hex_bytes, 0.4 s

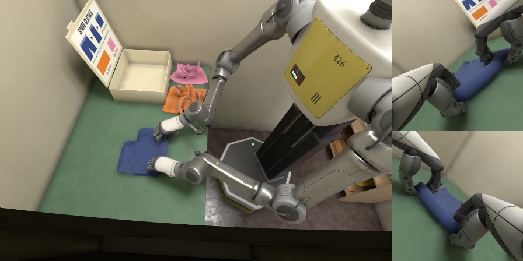R -131 849 435, -35 93 -11, -89 -36 -27, 33, tips 14 24 134, 25 73 135, 6 72 135, -11 72 131. L -139 849 294, -35 93 11, 89 37 -27, 31, tips 14 -26 134, 25 -74 135, 6 -72 136, -11 -72 132. Base. Camera 1654, 3 87 50, 100 -3 0

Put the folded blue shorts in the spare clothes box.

7D580980A685808803D198158507FB8007B78018007B68028007B18007E47ED8089608037FED248087D08008018478018008537F880185B801800800800
